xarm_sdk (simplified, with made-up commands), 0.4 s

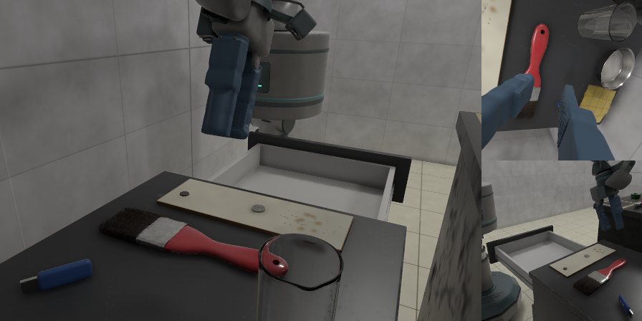R 804 404 177, 40 9 -91, 89 20 41, 37. Camera 1120 661 293, -76 -54 -36, -59 81 3
arm.set_servo_cartesian([803.9, 404.3, 177.4, 155.8, 0.3, 102.6])
arm.set_gripper_position(354)

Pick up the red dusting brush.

arm.set_servo_cartesian([811.7, 405.7, 177.5, 155.0, 0.0, 102.4])
